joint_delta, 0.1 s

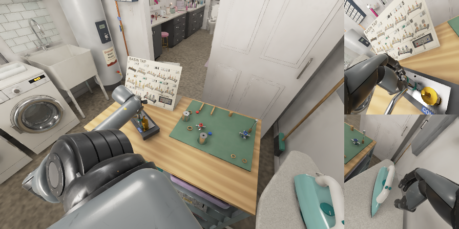R joints 12 46 -12 130 37 -87 30, 527 -238 1108, 0 0 -100, 98 18 0, 34, tips 17 21 123, 26 72 125, 6 72 125, -15 72 121. L joints -38 34 34 118 24 -66 41, 283 646 1001, 1 3 -100, -57 -82 -3, 19, tips 18 -32 123, 25 -65 124, 6 -71 124, -13 -42 57. Torso joints 789. Base. Head 54 45. Camera 99 65 1546, 42 57 -71, 81 -59 0

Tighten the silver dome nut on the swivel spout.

R500500499500499500500501t500500500i500500500m500500500r500500500 L468521522494599557394485t504468484i498519493m500516494r500501500 B500500500 E501500
